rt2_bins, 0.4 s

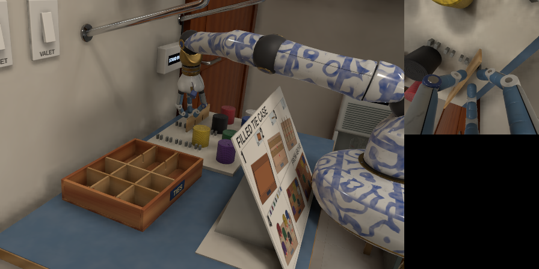R 678 -251 895, 0 -20 -98, 100 -1 0, 21, tips 0 -18 146, 16 9 146, -16 10 147. Base. Camera 213 905 1337, 31 -87 -39, -92 -37 10

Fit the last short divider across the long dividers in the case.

0 128 128 120 128 128 128 218 128 128 128 128 128 128 128 128 128 128 128 128
